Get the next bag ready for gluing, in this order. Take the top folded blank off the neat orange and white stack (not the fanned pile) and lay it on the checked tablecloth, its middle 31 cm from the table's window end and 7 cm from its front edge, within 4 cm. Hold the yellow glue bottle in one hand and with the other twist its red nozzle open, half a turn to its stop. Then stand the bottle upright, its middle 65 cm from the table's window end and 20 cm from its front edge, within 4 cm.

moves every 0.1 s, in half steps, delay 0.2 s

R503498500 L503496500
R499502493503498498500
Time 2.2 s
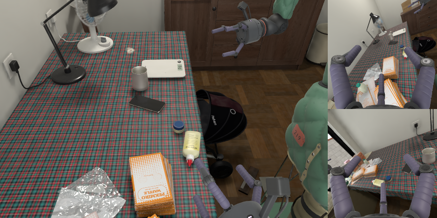C539 R550602472407507463463493593102e626513491 L523601325467507594595499533102e596530286

R497510482505494494500
R489524460515488486500
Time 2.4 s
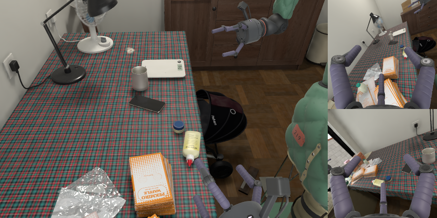C539 R550603472407507463463493593102e626513491 L523601325467507594594499533102e596530286

R482542438523480477500
R475560416536472467500
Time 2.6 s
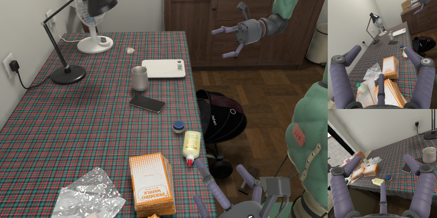C539 R549604470408510462461492592102e626513491 L523601325467507594595499533102e596530286

R471574396545468460500
R467580389551466455500
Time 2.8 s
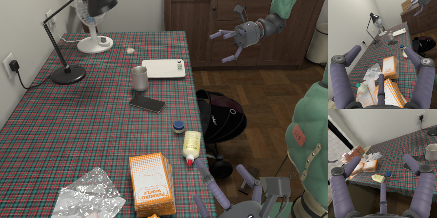C539 R547607465411518458455489589102e624512489 L523601325467507594595499533102e596530286

R469582388557466453500
R470580392560466454500
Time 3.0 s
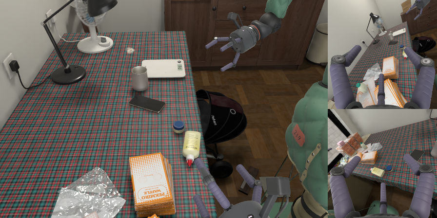C539 R545614456418533453446483582102e622511486 L523601325467507594594499533102e596530286

R472578395563468454500
R473574400563468454500
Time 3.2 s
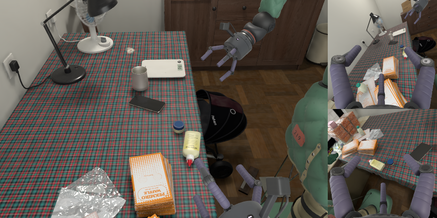C539 R542621447428551452436478574102e619509482 L523601325467507594594499533102e596530286

R475572403563470454500
R476568407563472454500
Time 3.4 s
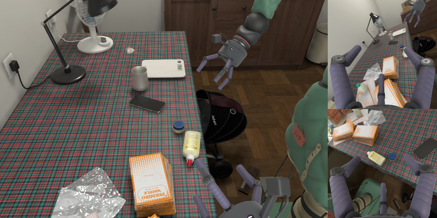C539 R539628438440567457426475563102e614508477 L523601325467507594594499533102e596530286

R478566409564472455500
R477564414563472457500
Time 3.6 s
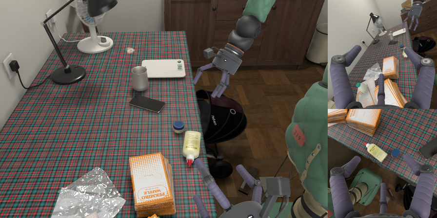C539 R536634431453581465418475552102e608509471 L523601325467507594594499533102e596530286

R476566420562474460500
R479570430556476464500 L501498502
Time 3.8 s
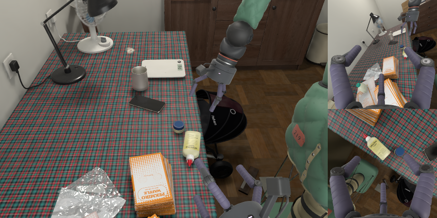C539 R534640423466592478412478541102e601511464 L523601325467507594594499533102e596529286

R480576442550480469500
R483576458540484477500
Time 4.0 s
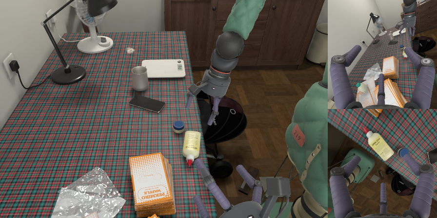C539 R532645416479597492406482530102e591515455 L523601325467507594594499533102e596529286

R485576471529488482500
R488564481520490490500
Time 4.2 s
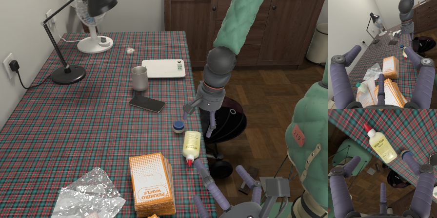C539 R530652412487599505404487523102e581520445 L522601325467507594594499533102e596530286

R493548491512494493500
R496528495508496497500
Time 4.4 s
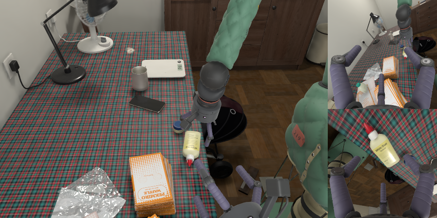C539 R529658409492599513402490519102e575526438 L523601325467507594594499533102e596529286

hold
hold
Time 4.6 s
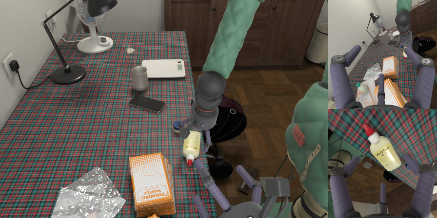C539 R528662408494599516402491516102e571531435 L523601325467507594594499533102e596529286

R501500502
hold
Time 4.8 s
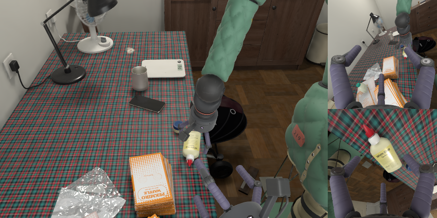C539 R528663408494598517402492516102e570533434 L523601325467507594595499533102e596529286

hold
hold
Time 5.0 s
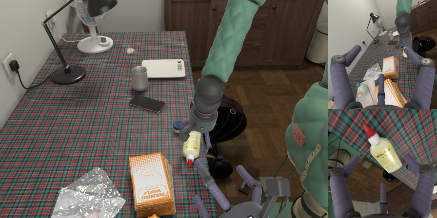C539 R528663408494598517402491516102e570533433 L523601325468507594595499533102e596529286

hold
R502494503
hold
R502494503
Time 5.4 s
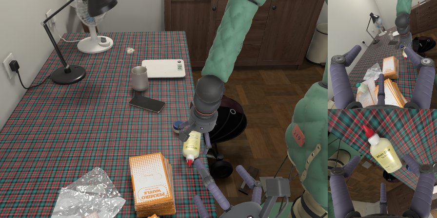C539 R528664408494598517402491516102e570533433 L523601325468507594595499533102e596530286

hold
hold
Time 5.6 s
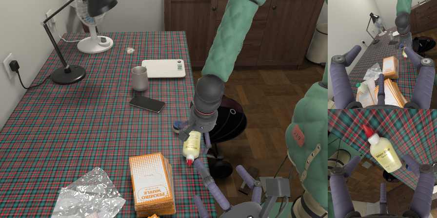C539 R528663408494598517402491516102e570533434 L523601325468507594595499533102e596530286

R501510504
R501524507
R500540510
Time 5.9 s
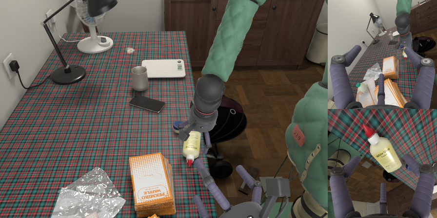C539 R528663408494598517402491516102e570533434 L523601325468507594595499533102e596530286

R499548511
R500544510
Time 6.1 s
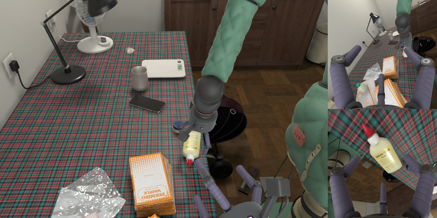C539 R528665408494598517402491516102e570534434 L523601325468507594595499533102e596530286

R502534509
R499518506
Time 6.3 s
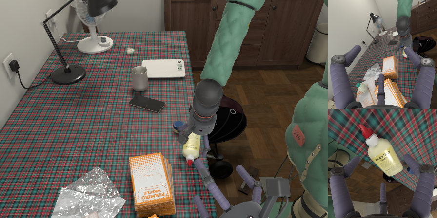C539 R528669409494598517402492516102e568537434 L523601325468507594595499533102e596530286

R501508504
hold
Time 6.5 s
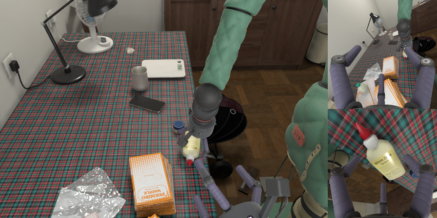C539 R528672410494598517402492516102e567539434 L523601325467507594595499533102e596530286

R501498502500500500472
hold
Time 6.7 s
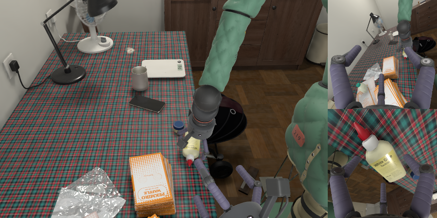C539 R528673410494598517402491516102e567540434 L523601325468507594595499533102e596529286

hold
hold
hold
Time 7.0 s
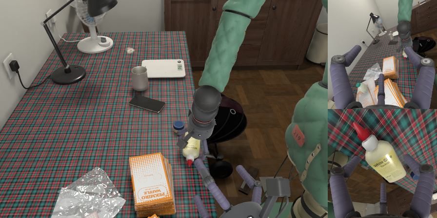C539 R528673410494598517402492516102e566541434 L523601325468507594595499533102e596529286

hold
R504498502
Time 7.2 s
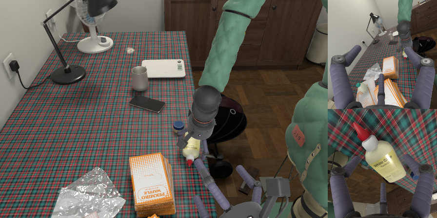C539 R528673410494598517402492516098e566541434 L523601325468507594595499533102e596530286

hold
hold
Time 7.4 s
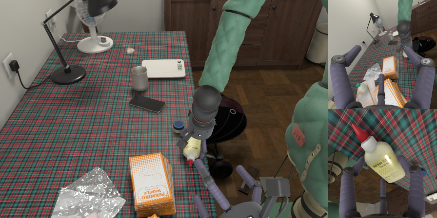C539 R527673410494598517402492516082e566541434 L523601325468507594595499533102e596530286

hold
R502498503500500500504
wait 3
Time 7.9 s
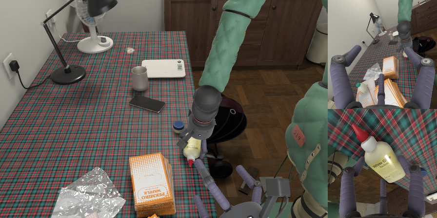C539 R528673410494598517402492516081e567540434 L523601325468507594595499533102e596530286

hold
R501498502
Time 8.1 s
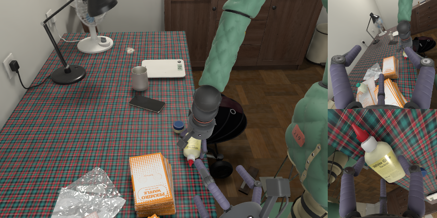C539 R528673410494598517402492516081e567540434 L523601325468507594595499533102e596530286

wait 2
R501486502498500501500 L501502507495498496500
R501472502497500502500 L499510516489494493494
R500446500491500507500 L496524528479488486500
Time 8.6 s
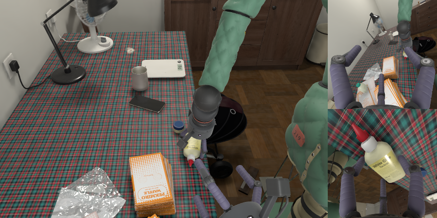C539 R528673410494598517402492516081e567540434 L523601325467507594595499533102e596530286

R500426500480500513500 L495538542468484479491
R496412501466500521500 L490550553458478472500
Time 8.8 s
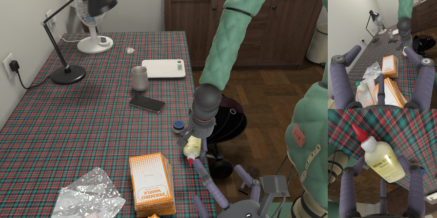C539 R528672410494598516402491516081e567539434 L522602325467509594594498534102e597529287

R491412505452500527500 L488560563449472466495
R484426512442500532500 L486568567446466463500
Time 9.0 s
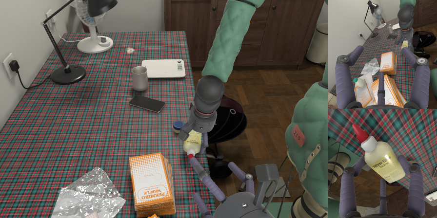C539 R527665410490599510402488516081e570535437 L521606329463521590592495539093e598526289

R479442516434498536500 L485570569445464462495
R475454520431498538500 L485572569446460463500
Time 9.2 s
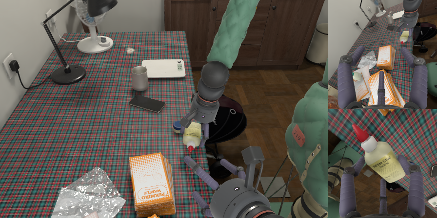C539 R526658410482598497403483518081e575528442 L520611335459537583588492547089e599521292

R472460522429496539500 L485574572447458465495
R468462524428494538500 L486578574447456468500
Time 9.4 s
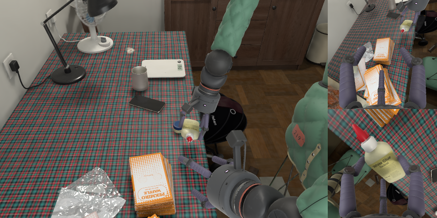C539 R525654411473594479405477521081e579524451 L518617340456553572582490557084e600517297

R468466527427490536500 L486580577448454469500
R463470531427484533500 L484584581450450471500
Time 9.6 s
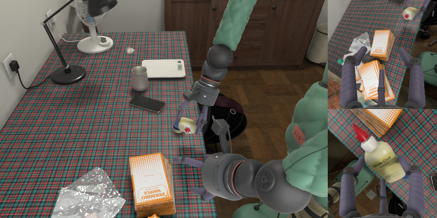C539 R522651413463585461408472526081e581524459 L517624346455567559574491567080e599514303

R457476533430476531500 L481584583452448474500
R448486538434466526500 L481588583456450476500
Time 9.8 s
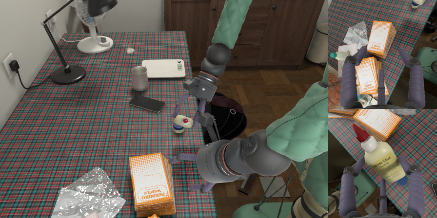C539 R519649415457571444410468529081e580526467 L516631353455579542564495577080e596513309

R442496540439458522500 L480590579460454481500
R445504540450454514500 L477590568465462484500
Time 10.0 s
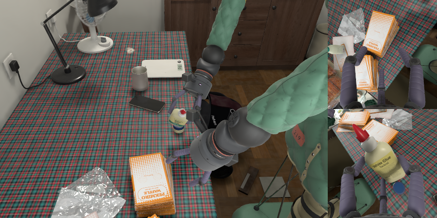C539 R514647418456555429411466529081e577533475 L514638359456586525552501585080e589514317

R451508538459454506500 L473588554471470489500
R464506528473460501500 L471578538481478495500
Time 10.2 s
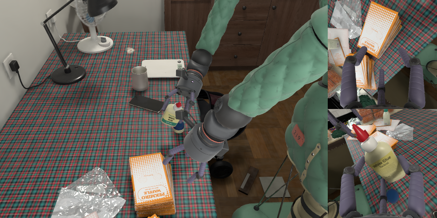C539 R509647421462539416410465525081e573542481 L511645366459591510541508591080e580517327

R475504520483470498500 L471568525488486497500
R487500510492482499500 L478550514
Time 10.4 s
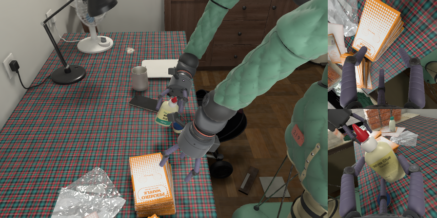C539 R505648424473529408407466517081e569553483 L509653370462593499534515593080e573523336

L483534508496496501500
L492518503
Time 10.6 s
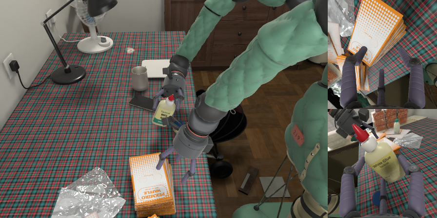C539 R502649426481525405406467510081e566561483 L506658372463593495530518594080e569529341

hold
hold
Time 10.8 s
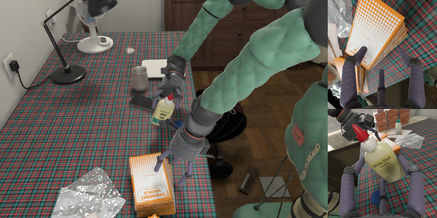C539 R502649426483524404406468509081e565563483 L505661373463593494530518594080e567532344

L502498499500500500500
L502498499
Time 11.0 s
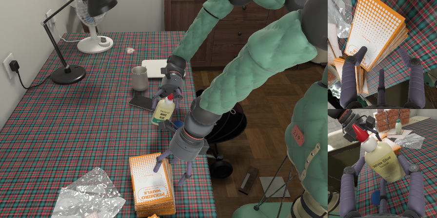C539 R502649427483524404406468508081e565564483 L505662373463593493529519594080e566534344

hold
hold
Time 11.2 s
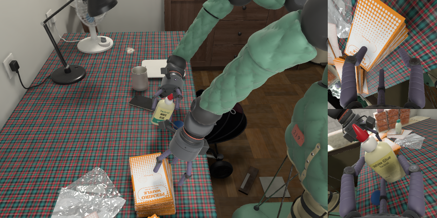C539 R502649426483524404406467508081e565564483 L505662373463593493529519594080e566534344

hold
R503496498
R504496495 L503494498
L505494496
hold
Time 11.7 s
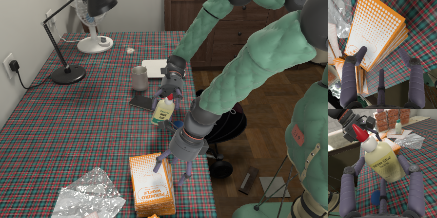C539 R502649426483524404406467508081e565564483 L505662373463593493529519594080e566534344

hold
hold
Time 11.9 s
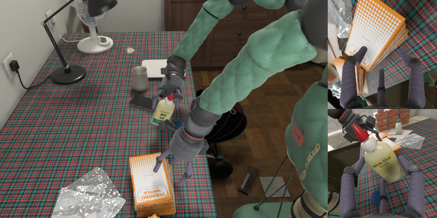C539 R502649426483524404406467508081e565563482 L505662373463593493529519594080e566534344

L498508497500498500500
L495518496
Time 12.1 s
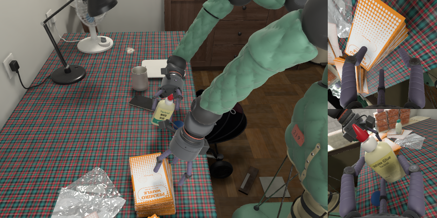C539 R502649426483524404406467508081e565563482 L505662373463593493529519594080e566533344

L492528496500496500500
L492530496
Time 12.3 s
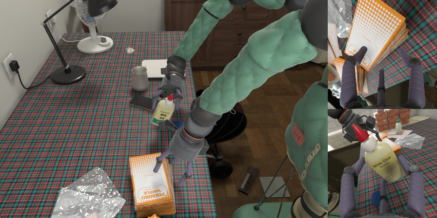C539 R502649426483524404406467508081e565563482 L505662373463593493529519594080e566534344

L495526496
L499520498
